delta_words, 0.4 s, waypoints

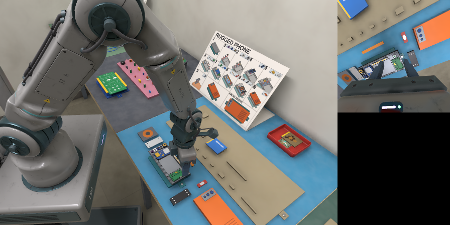R 47 645 445, 0 100 1, 21 1 -98, 56. Base. Camera 1523, 0 68 74, 100 0 0

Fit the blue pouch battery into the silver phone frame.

R right 67 up 3 away 58 cw 29 tipleft 1 open 8 B500500500
